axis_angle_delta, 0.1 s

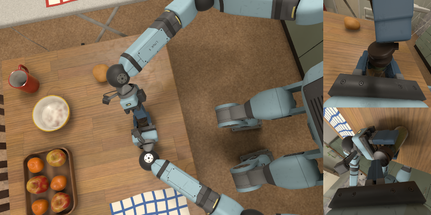R 637 -194 130, -24 67 -71, -17 -75 -64, 0. L 642 -195 57, 0 -98 -21, -100 0 0, 42. Camera 583 -34 920, -3 -21 -98, -98 21 -1

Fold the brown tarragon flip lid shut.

right position: -1.1 0.4 -0.8; rotation: 0.53 0.69 0.49 0.1
left position: 0.0 0.0 0.0; rotation: 0.49 0.62 0.62 0.1; gripper: 2.9
